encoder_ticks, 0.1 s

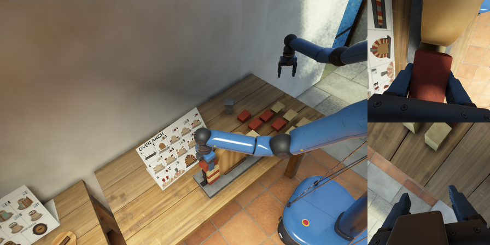R joints 18 43 46 8 -101 -143, 608 -354 179, -15 20 -97, 81 59 -1, 78. L joints 29 39 59 0 -98 49, 585 493 202, 0 0 -100, -98 21 0, 59. Torso joints 815. Base. Camera 144 890 1194, 54 -39 -74, -72 -68 -16
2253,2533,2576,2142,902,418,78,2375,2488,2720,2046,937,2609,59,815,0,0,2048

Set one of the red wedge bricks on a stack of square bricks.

2253,2533,2577,2142,901,417,78,2371,2479,2718,2046,948,2611,43,815,0,0,2048
